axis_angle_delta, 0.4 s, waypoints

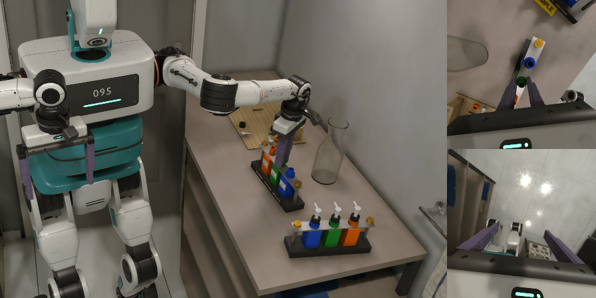R 333 -168 257, 0 0 -100, 0 -100 0, 128. L 299 513 107, 0 -1 -100, 43 -90 0, 28. Base. Camera 1310 -381 1088, -67 45 -58, 49 87 10

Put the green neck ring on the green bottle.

left position: 0.0 0.0 -0.2; gripper: 3.8
base: 0.0 0.0 0.0
